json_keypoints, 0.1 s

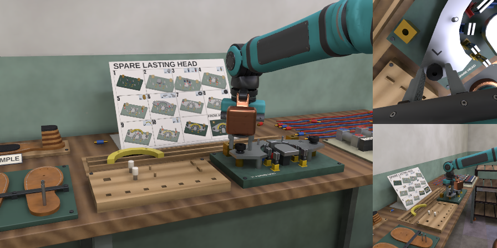R 421 -525 58, 0 0 -100, -100 -6 0, 38. Base. Camera 348 403 379, 23 -93 -28, -97 -24 2
{"arm": {"points": [420.7, -526.0, 178.3, 449.7, -523.8, 58.3, 391.7, -527.2, 58.3]}, "base": [0.0, 0.0, 0.000]}

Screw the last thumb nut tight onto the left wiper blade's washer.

{"arm": {"points": [421.5, -525.8, 178.0, 432.2, -524.5, 58.0, 410.7, -525.8, 58.0]}, "base": [0.0, -0.1, 0.000]}
